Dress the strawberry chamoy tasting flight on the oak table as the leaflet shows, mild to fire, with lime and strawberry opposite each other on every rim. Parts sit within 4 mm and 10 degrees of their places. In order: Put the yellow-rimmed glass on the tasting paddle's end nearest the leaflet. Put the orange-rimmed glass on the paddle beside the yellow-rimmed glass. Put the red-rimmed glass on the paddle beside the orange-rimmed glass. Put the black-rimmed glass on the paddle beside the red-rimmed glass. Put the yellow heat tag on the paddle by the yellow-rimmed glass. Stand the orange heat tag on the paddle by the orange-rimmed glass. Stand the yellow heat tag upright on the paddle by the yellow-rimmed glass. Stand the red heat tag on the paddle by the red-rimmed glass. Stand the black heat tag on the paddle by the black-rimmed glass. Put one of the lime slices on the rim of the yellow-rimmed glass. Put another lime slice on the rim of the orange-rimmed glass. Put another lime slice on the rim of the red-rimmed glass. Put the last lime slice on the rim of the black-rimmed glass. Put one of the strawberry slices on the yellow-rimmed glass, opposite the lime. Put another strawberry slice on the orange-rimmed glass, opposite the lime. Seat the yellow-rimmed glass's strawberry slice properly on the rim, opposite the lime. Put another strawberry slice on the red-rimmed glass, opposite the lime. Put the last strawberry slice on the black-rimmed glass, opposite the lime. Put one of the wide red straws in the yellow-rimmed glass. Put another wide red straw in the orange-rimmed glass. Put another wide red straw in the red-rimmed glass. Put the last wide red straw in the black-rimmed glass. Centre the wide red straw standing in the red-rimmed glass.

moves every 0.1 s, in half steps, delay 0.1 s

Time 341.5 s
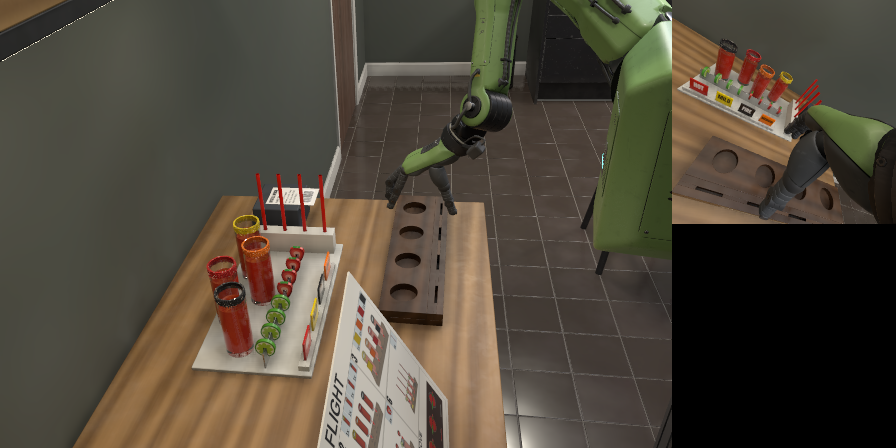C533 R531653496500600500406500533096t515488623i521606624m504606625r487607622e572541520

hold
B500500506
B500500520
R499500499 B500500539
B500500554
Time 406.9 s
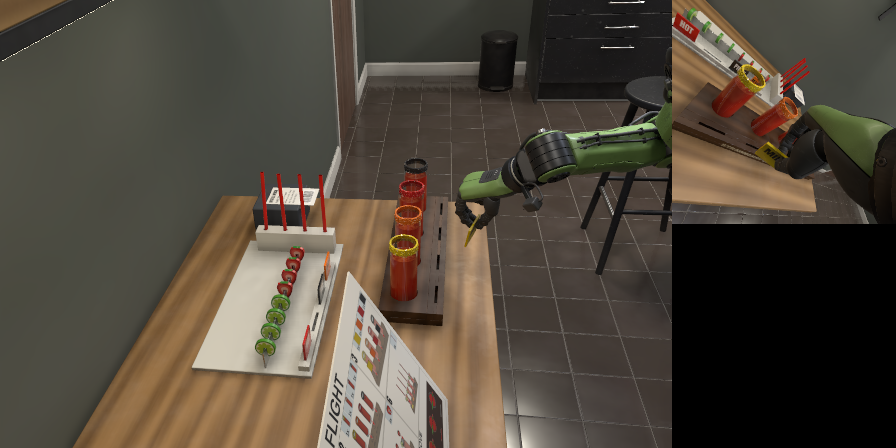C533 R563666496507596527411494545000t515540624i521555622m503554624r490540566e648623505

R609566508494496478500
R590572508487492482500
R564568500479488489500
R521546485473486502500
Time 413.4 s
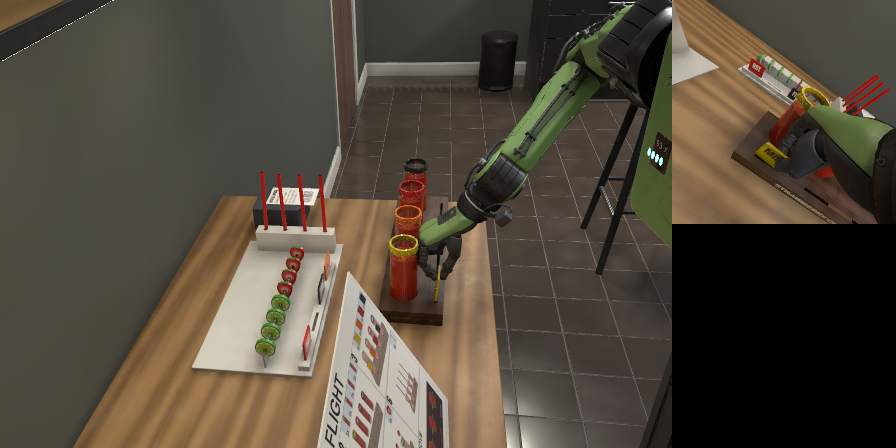C533 R538682481501600494400501510000t515540624i521555622m503554624r490540566e611592518

R512500498
R506500500501500497500
hold
R496500506500500500500
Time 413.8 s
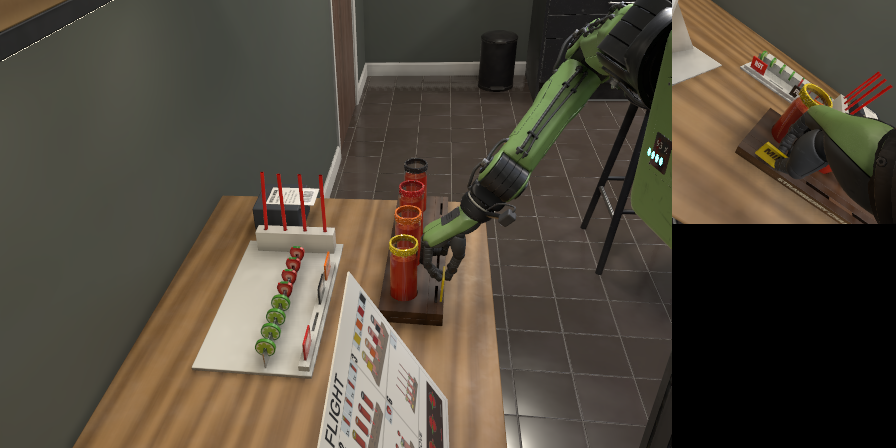C533 R540682480503600494401503510000t515540624i521555622m503554624r490540566e611591518

R492502507
R490504508501500502500
R491504505
R497506503501500502500e509512495
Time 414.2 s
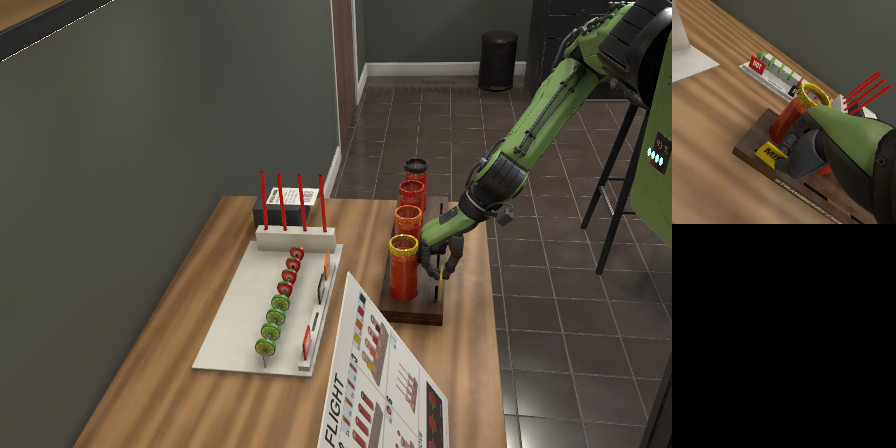C533 R539683482502600494401503510000t516540624i521555622m504554624r490540566e611590518

R501508502
R501508504
hold
hold
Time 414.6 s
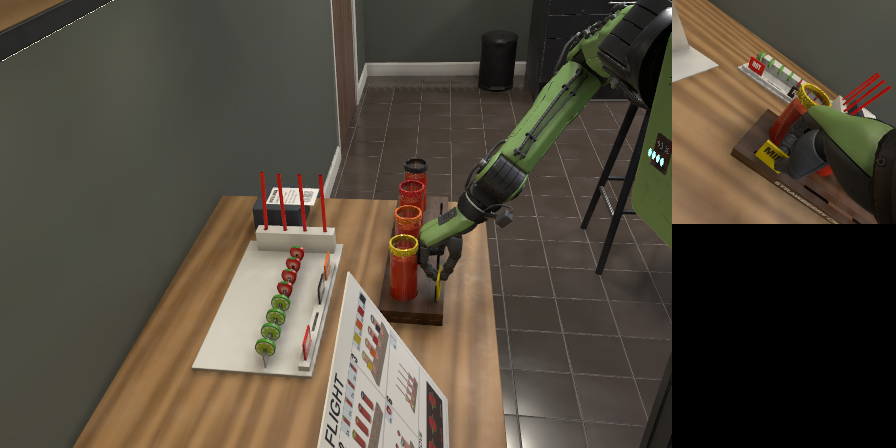C533 R538683482501600494400501510000t516540624i521555622m504553623r490540566e612592517

hold
R501496502
R501488502501502496500
R498480501503502495500
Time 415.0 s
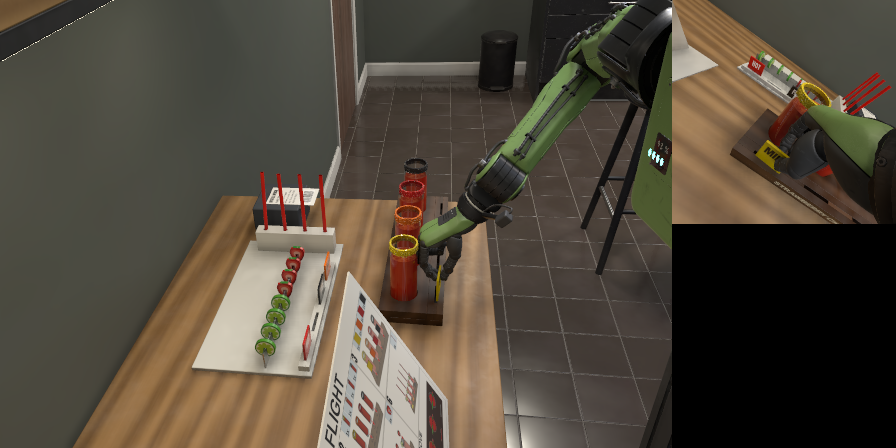C533 R538683482501600495400502510000t516540624i521555622m504553624r490540566e611591518

R497478499503500495500
R499486498
R501494497
hold
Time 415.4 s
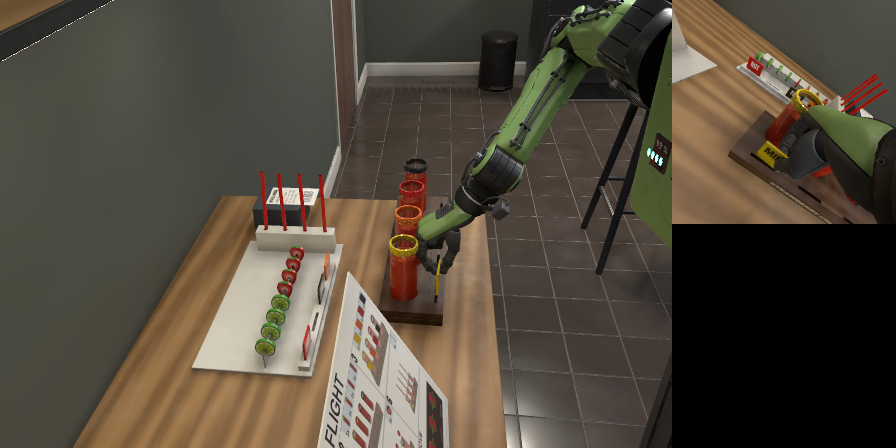C533 R538680482504600496401505510000t516540624i521555622m504553624r490540566e605585521

hold
R498502501496498501500
R496506499494496502500
R495506497492494503500
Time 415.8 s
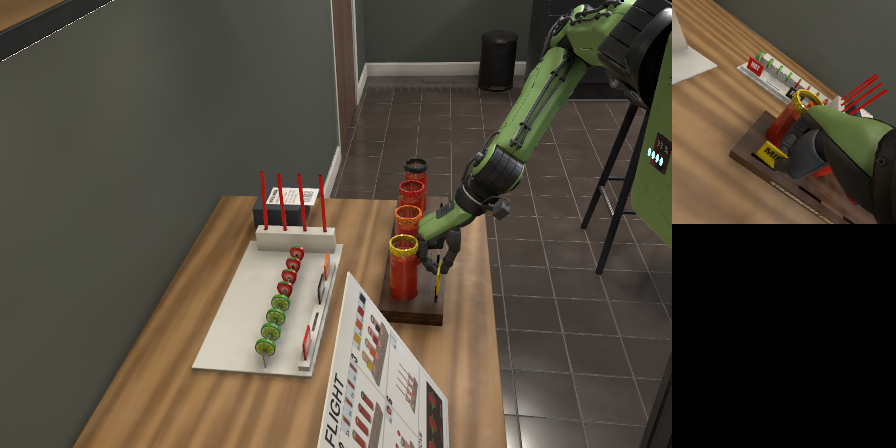C533 R538680482504600495401505510000t516540624i521555622m504553624r490540566e604585521

R494506496491494503500
R495506497492494503500
R496504499494496502500
R498506501496498501500
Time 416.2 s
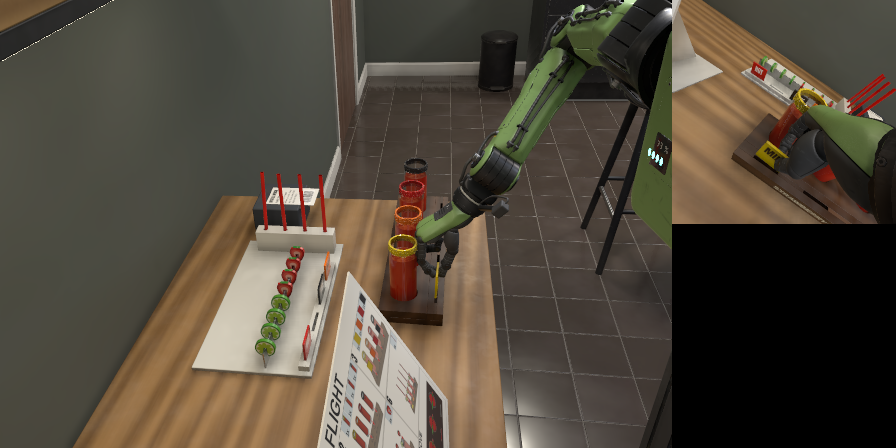C533 R537681481502599489400503505000t516540624i521555622m504553624r490540566e605585521

R500508500497498503500
R501506497
R502504499501500502500
R506504498
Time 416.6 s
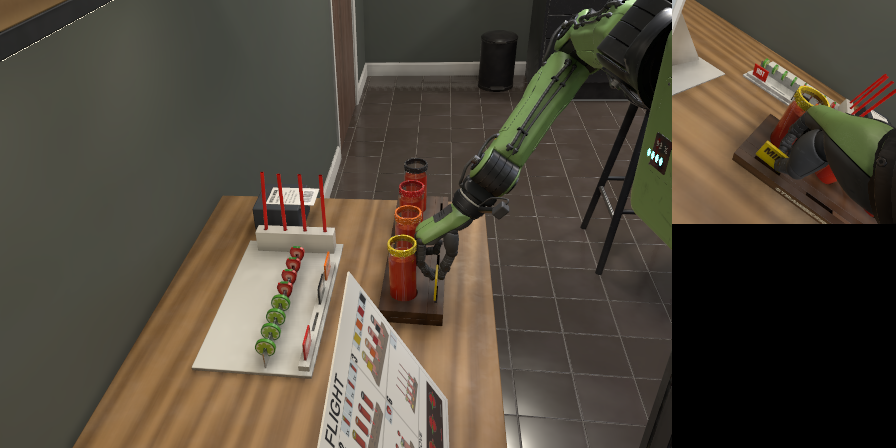C533 R537682481501599487400502504000t516540624i521555622m504553624r490540566e607587520

R509502497501500497500
R514500497501500496500
R514500497500500494500
R508500499
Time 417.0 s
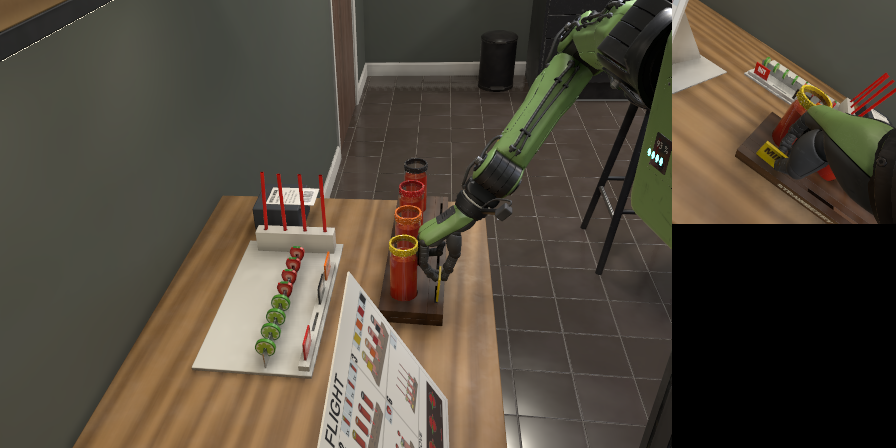C533 R539683481503599488400503504000t516540624i521555622m504553624r490540566e607586520

R501500502
R494500506501500502500
R490502508
R492502507499500503500
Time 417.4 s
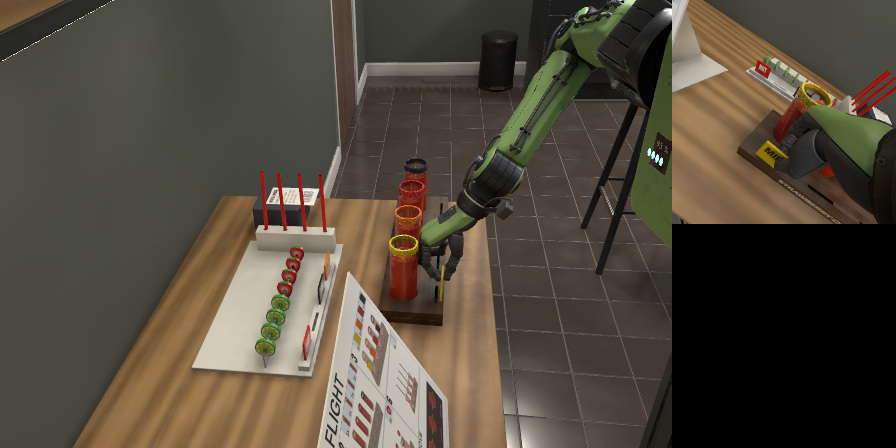C533 R539683481503599488400504504000t516540624i521555622m504553624r490540566e607586520

R494504506499500503500
R497506505
R501510502501500504500
hold
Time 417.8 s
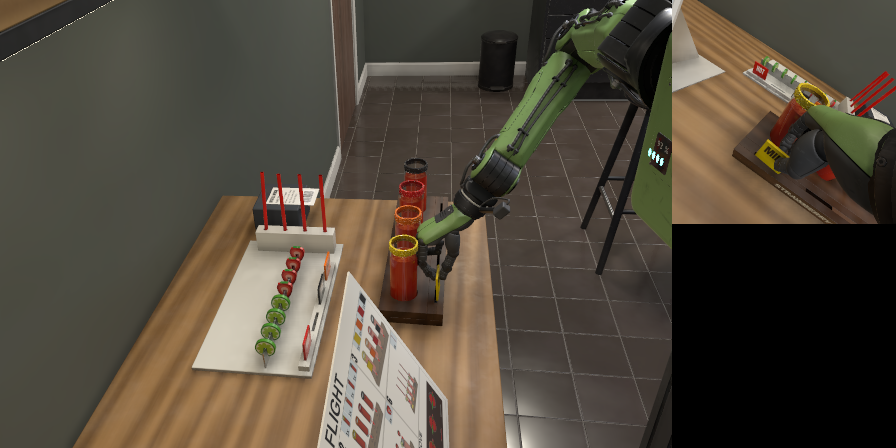C533 R538683482502599487400502504000t516540624i521555622m504553623r490540566e607587520

hold
hold
hold
R500506500501500502500
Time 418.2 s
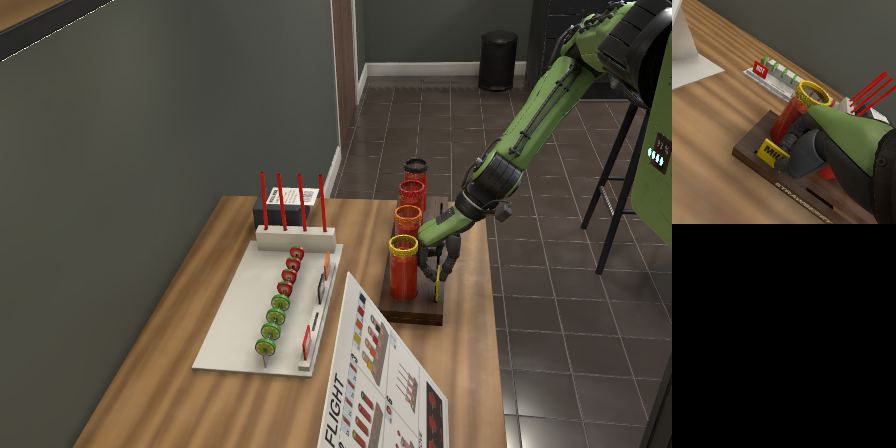C533 R538684482500599488400501504000t516540624i521555622m504553623r490540566e609589519

R500510500
R503512501499500504500e520520489
R502510499
R502508499
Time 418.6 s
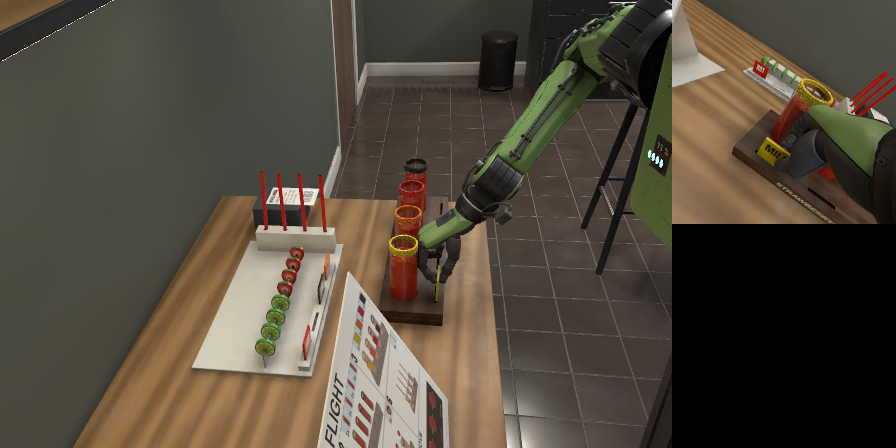C533 R538686482499599488400499504000t516540624i521555622m504553623r490540566e611591518

R502510499501502502500
hold
hold
hold
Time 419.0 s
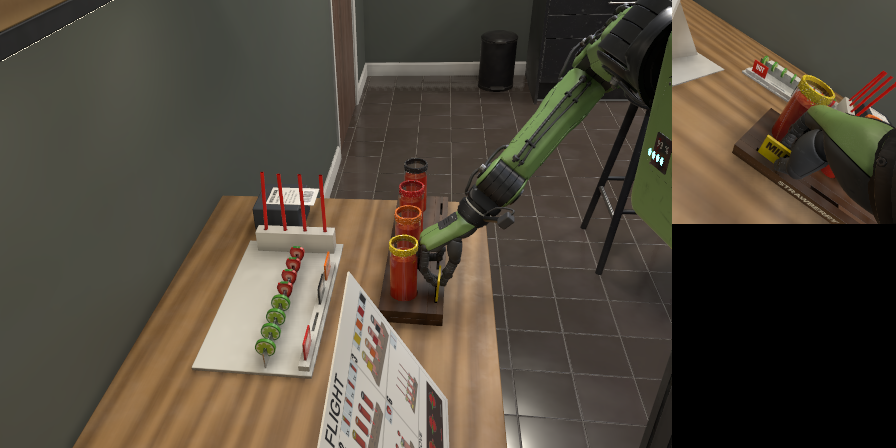C533 R538687482497599488400497505000t516540624i521555622m504553623r490540566e614594516

Rt499497499i499503500m500503500
Rt500498499
Rt501498499m501503500
Rt502496499i499503500m501503500
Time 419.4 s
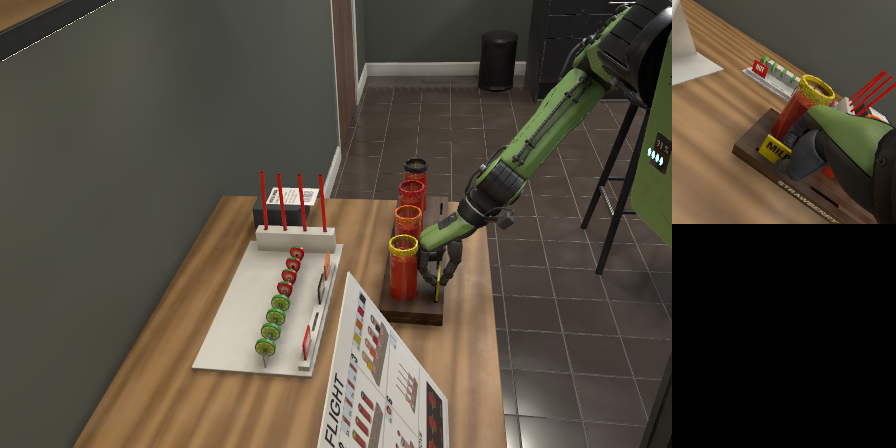C533 R538687482497599488400498505003t515538624i520557622m504555623r490540566e614594516

Rt499493501i500503500m500503500
Rt497492501i501506502m500504500
Ri501504502m500505501
Ri501501501m500505501
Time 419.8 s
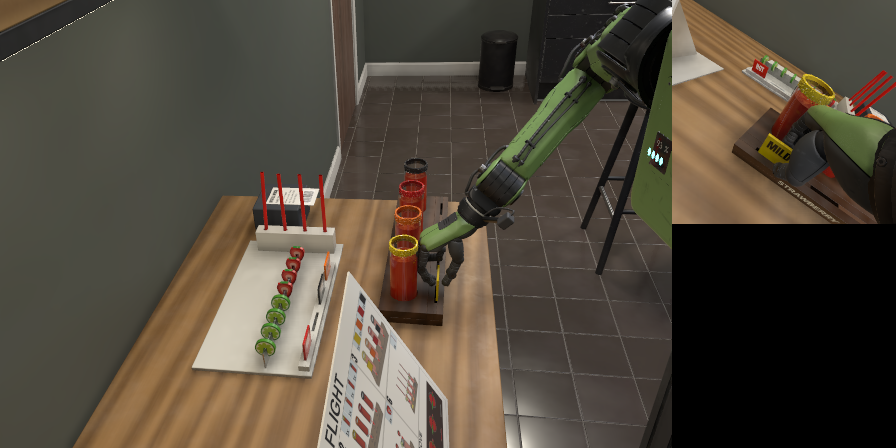C533 R538687482497599488400498505012t515532624i520561622m504558623r490540566e614594516

Ri501501501m500505501
Ri502501501
Ri501501501m499504502
Ri500502501
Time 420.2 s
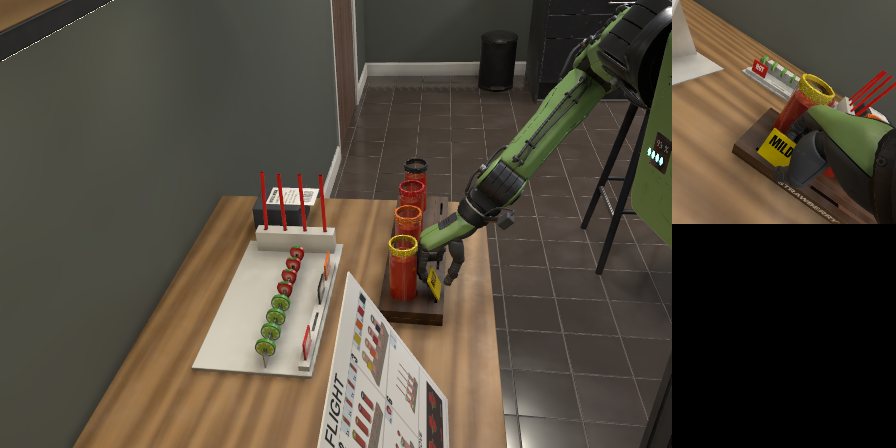C533 R538687482497599488400498505019t514530624i521563624m504564624r490540566e614594516

hold
hold
R497490499506498498500m500500499
R497478497513498494500m501498499
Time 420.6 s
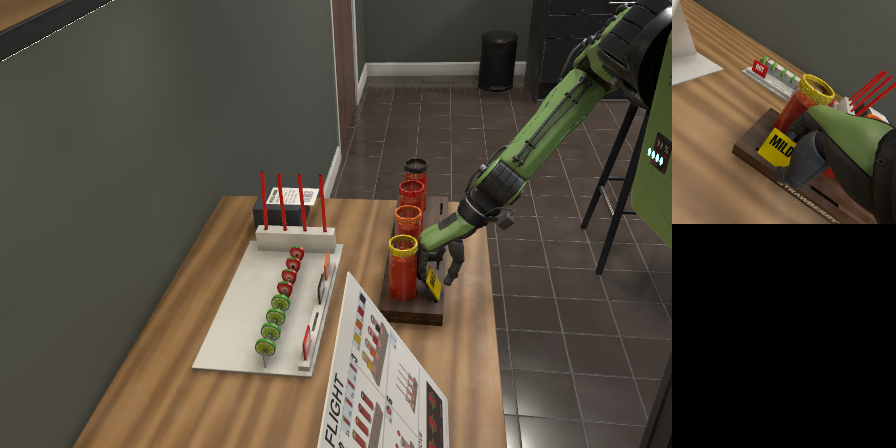C533 R538687482497599488400497505021t514529624i521565625m503566626r490540566e614594516

R498464494518500492500m501498498
R498452494523502488500m501497499
R499436496523508488500m501498499
R499426496521516489500m501500500
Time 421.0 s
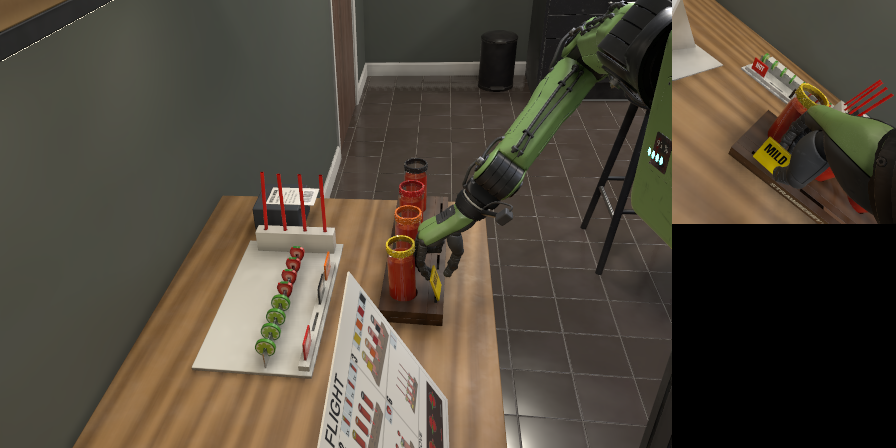C533 R538679482503600502400503505020t513529624i521565625m504563624r490540566e604585521

R498420494521522495500m500502501
R499420490522522501500m499504502
R496432470511508507500m498505502
R490450451497492510500m499502501
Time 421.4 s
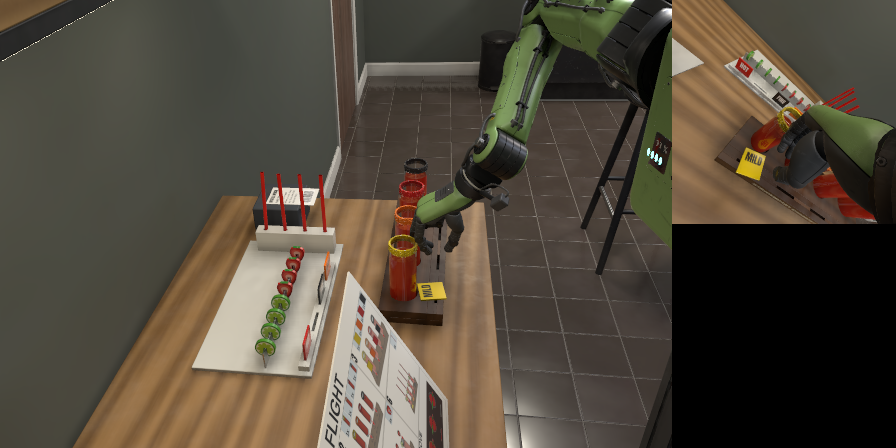C533 R537663481507599515402504520021t513529624i521565625m504565625r490540566e587572524

R483470443486480509500m500499500
R473482444482474508500i500499500
R450484460484480516500
R430482481489492525500
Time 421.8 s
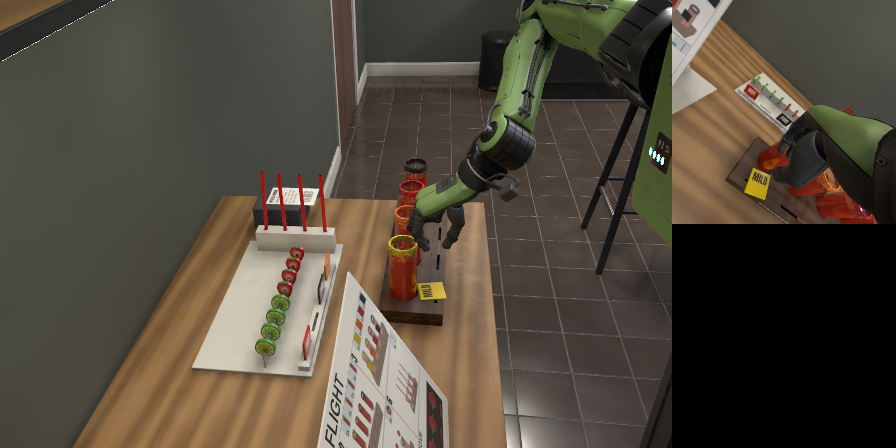C533 R534657471500600508400499508021t513529624i521565625m504565626r490540566e588574524

R422480493491500530500
R417478498494504534500
R413476498496508533500
R408474495498510530500
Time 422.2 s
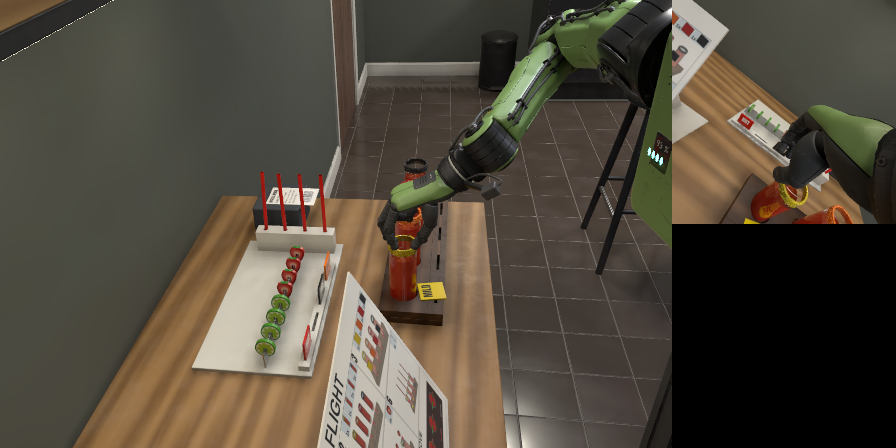C533 R516652468478598501403478506020t513529624i521564625m504565626r490540566e602597517

R402476491501514527500
R394476485503516522500
R384476476503516514500
R376470470502514506500
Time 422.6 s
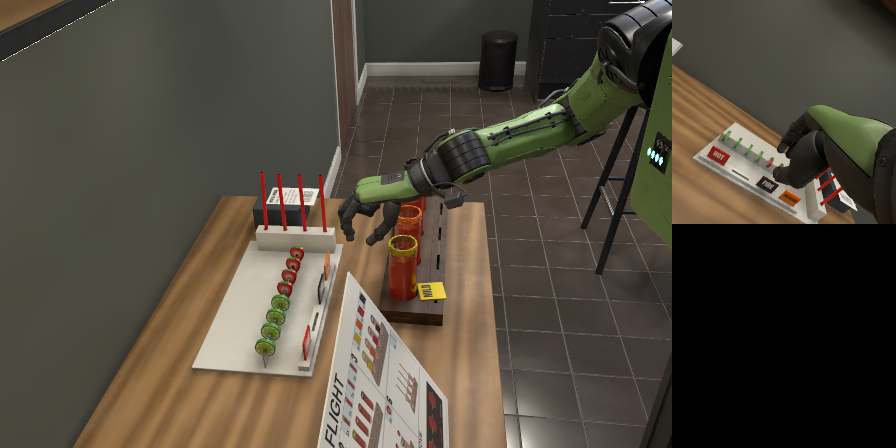C533 R499648467463593504408463514020t513529624i521564625m504565626r490540566e601620502

R371468468499510498500
R373464467500506494500
R377462468499502490500
R381458466499498490500
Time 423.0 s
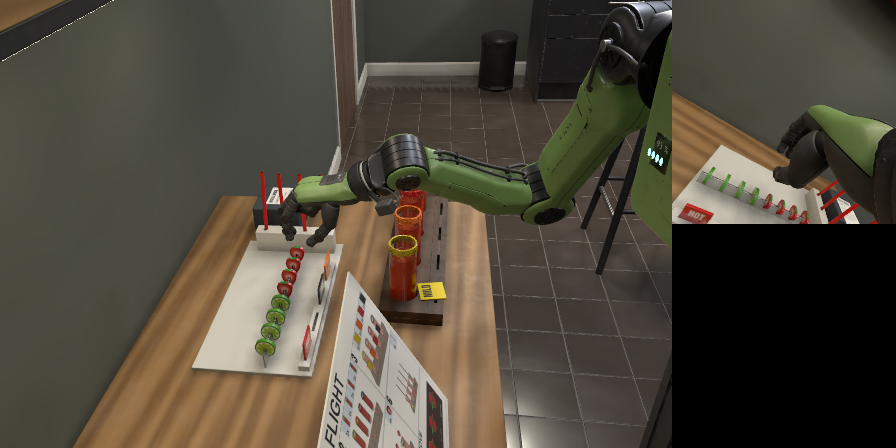C533 R473642460463593508410463521020t513529624i521564625m504565626r490540566e577638474

R381456466498496488500
R382456468497496486500
R388454468497494486500
R399456469497494486500
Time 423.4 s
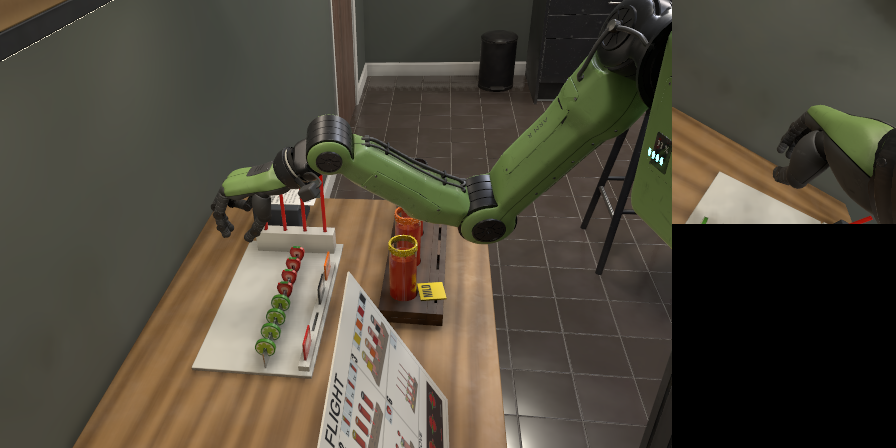C533 R448634453472596506406471519020t513529624i521564625m504565626r490540566e548631457

R419462473496494489500
R442468477497496491500
R470482487498498494500
hold
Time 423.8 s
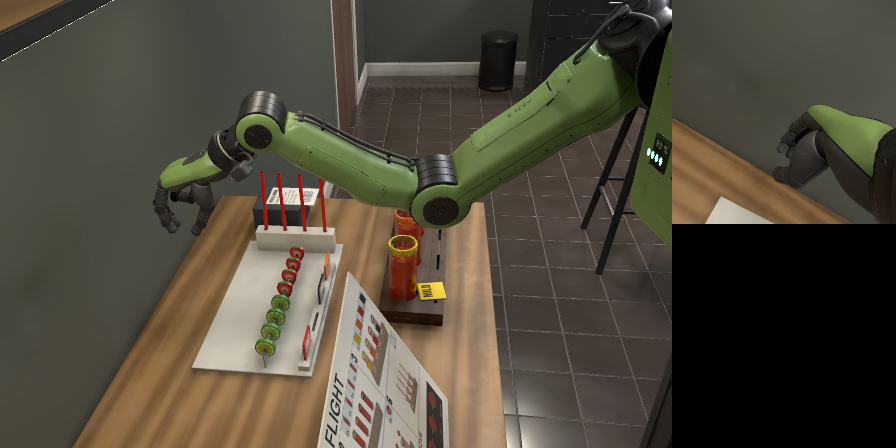C533 R431626447481598502403481516020t513529624i521564625m504565626r490540566e530617449

hold
hold
hold
hold
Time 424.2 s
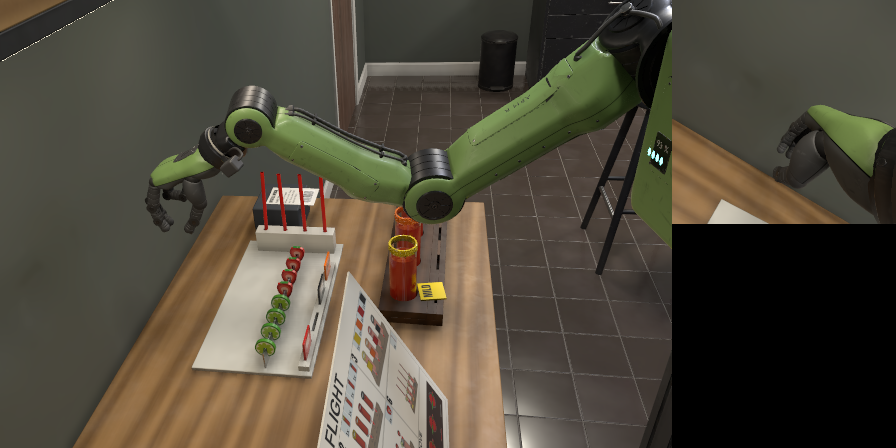C533 R430625447482598502403481515020t513529624i521564625m504565626r490540566e528615448

B500500506
R500500500 B500500516
B500500529
R499500496 B500500541
R498500494500498500500 B500500552
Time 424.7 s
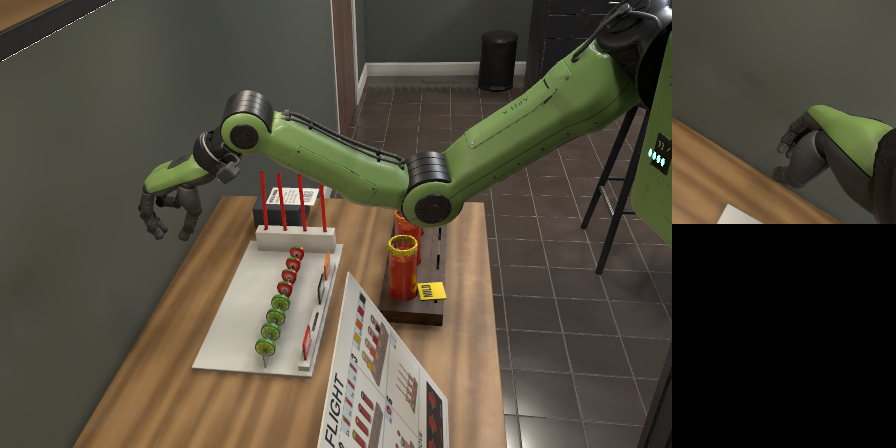C533 R428625439481598501402481511020t513529624i521564625m504565626r490540566e526615444

B500500561
R500500498 B500500569
B499500575
R500500498 B499500579
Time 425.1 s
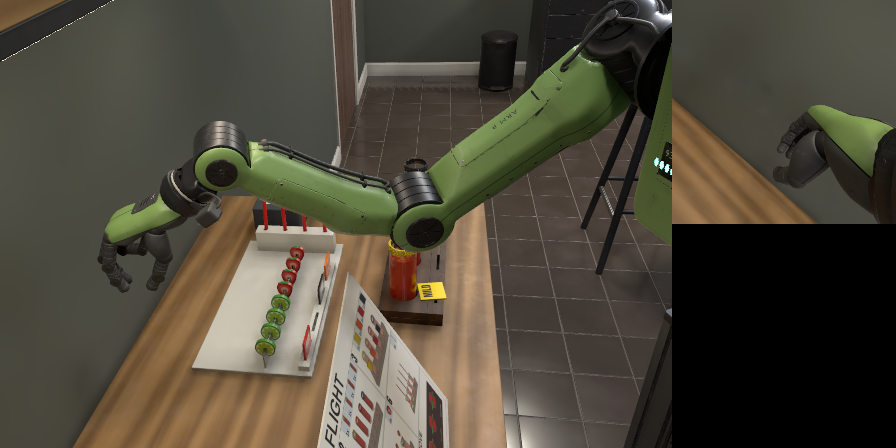C533 R424625407481598498402481494020t513529624i521564625m504565626r490540566e520615428

B499500582
R502498498 B500500583
B499500581
B499500578
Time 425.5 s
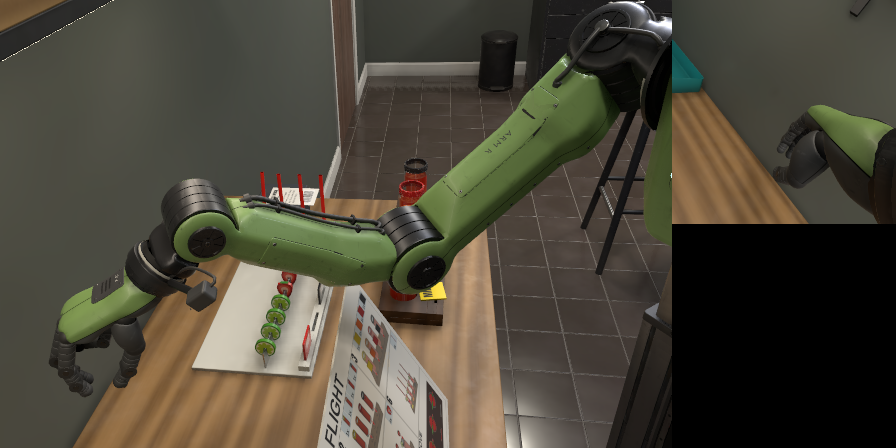C533 R429625356483598493407481469020t513529624i521564625m504565626r490540566e515615399

B499500573
B499500566
R500500500 B499500557
R499500502500500500500 B499500547
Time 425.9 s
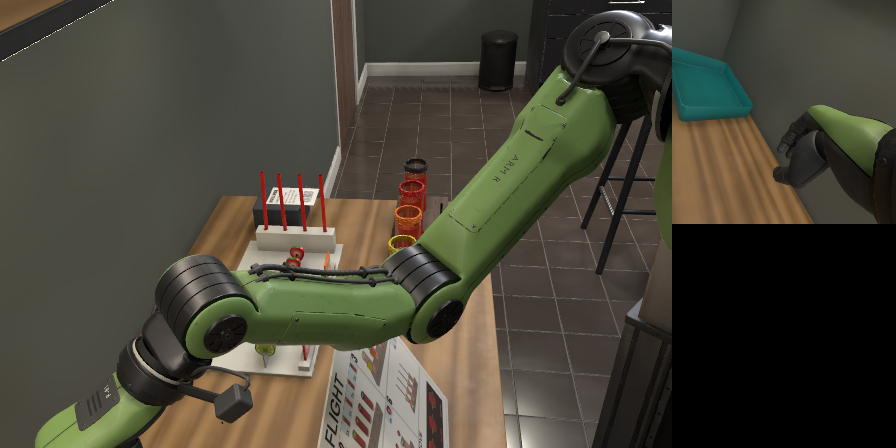C533 R440625323484598490414481453020t513529624i521564625m504565626r490540566e517615384

B500500536
B500500524
R499500502 B499500512
R498500504 B495500503
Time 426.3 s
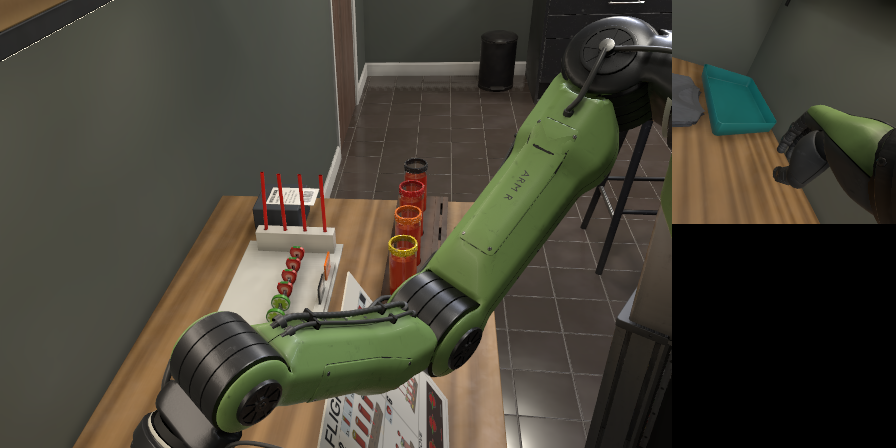C533 R449625304485598489420481443020t513529624i521564625m504565626r490540566e519615373

B486500500
B474500501
B462500504
B452500505
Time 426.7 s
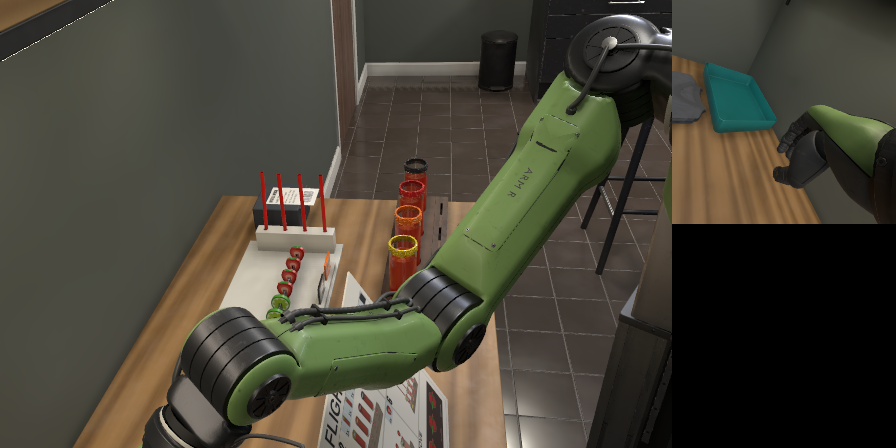C533 R451626309485598489419482444020t513529624i521564625m504565626r490540566e522615378

B443500505
B436499505
B432499505
B431499503
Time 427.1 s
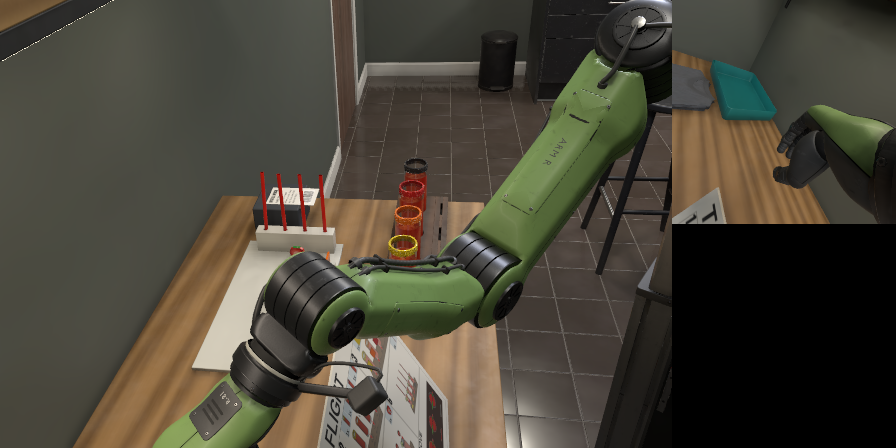C533 R466625326485598489419481444020t513529624i521564625m504565626r490540566e536615394

R502498501500500500500 B432499501
B436499501
B442499500
B451499500
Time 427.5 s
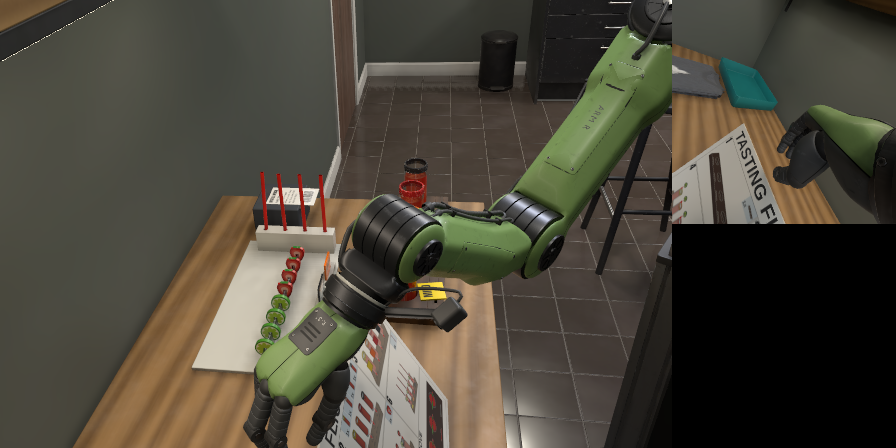C533 R487625349485598489420481443020t513529624i521564625m504565626r490540566e558615420

B460499499
B471499499
B484499498
B495499495
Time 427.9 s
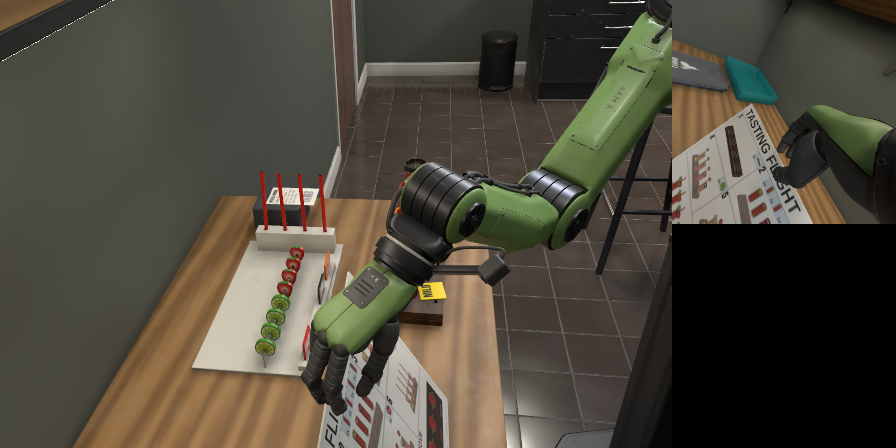C533 R497624361485598489420481443020t513529624i521564625m504565626r490540566e566615429

B501499488
B501499476
R497500501 B501499464
R501498507 B500499452
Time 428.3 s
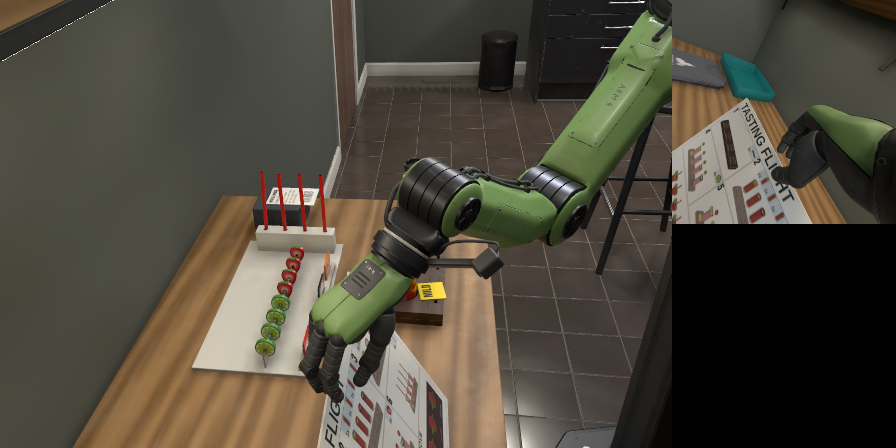C533 R494625365485598490418482446020t513529624i521564625m504565626r490540566e566615432

R501496507 B500499443
R499500502 B500499435
R498500499 B500499428
B500499423
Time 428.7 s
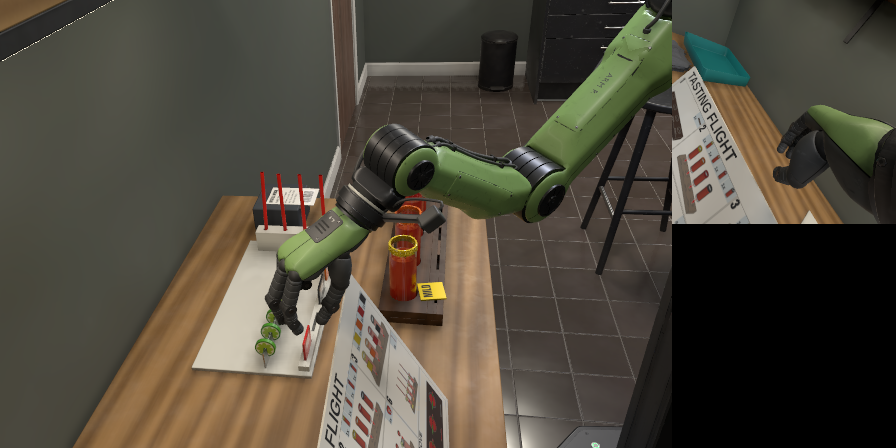C533 R480625398483598492410481461020t513529624i521564625m504565626r490540566e563615453

R502500502 B500499419
B500499418
B499499418
R500500500500500500500 B499499420
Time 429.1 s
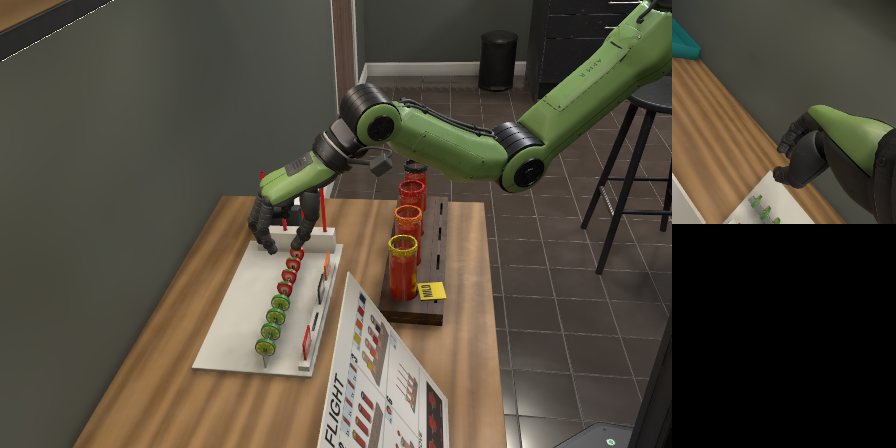C533 R472625436482598496404481480020t513529624i521564625m504565626r490540566e564615471

B500499424
B500499431
B500499439
R500500498 B499499447
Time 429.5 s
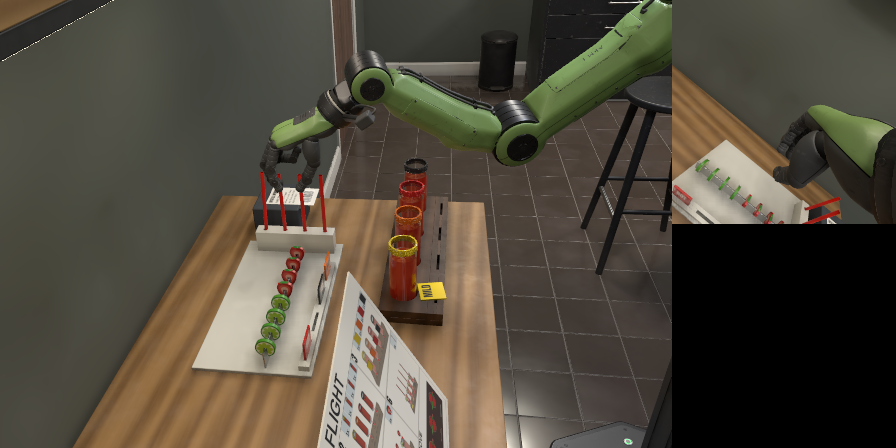C533 R473625478481598500402481502020t513529624i521564625m504565626r490540566e570615492

B499499458
R501498498 B499499469
R499498498 B500499481
R499500496
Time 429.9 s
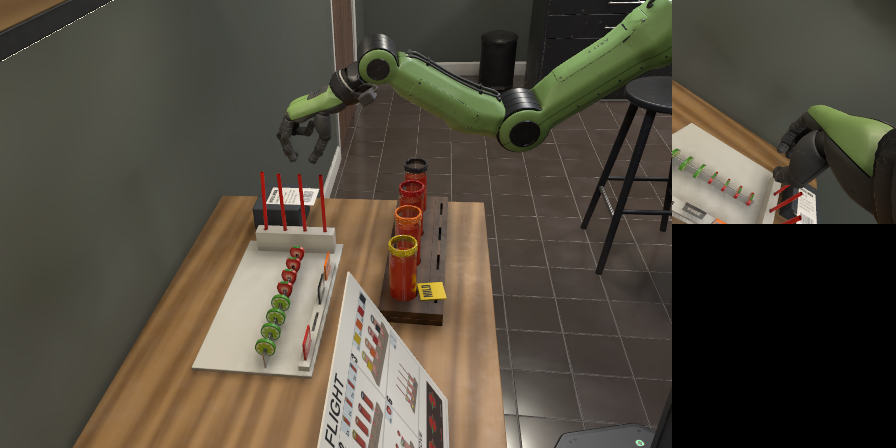C533 R477625502482598502403481514020t513529624i521564625m504565626r490540566e575615504

hold
hold
hold
hold
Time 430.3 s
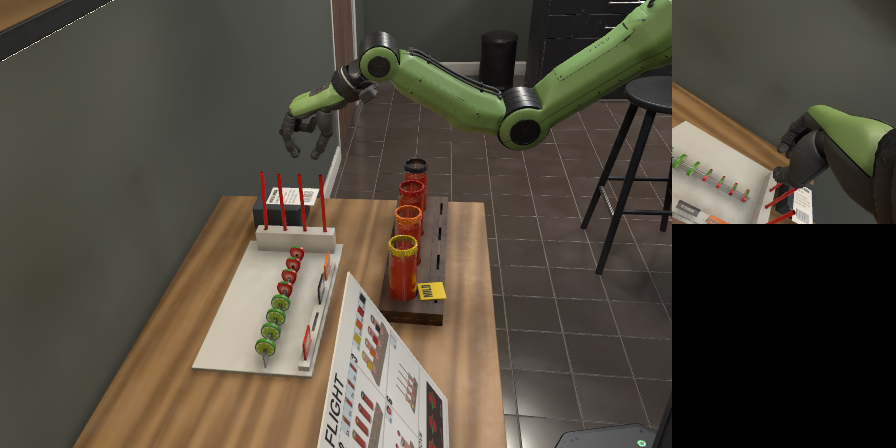C533 R477625504482598502403481515020t513529624i521564625m504565626r490540566e576615505

R500500500
hold
hold
hold
hold
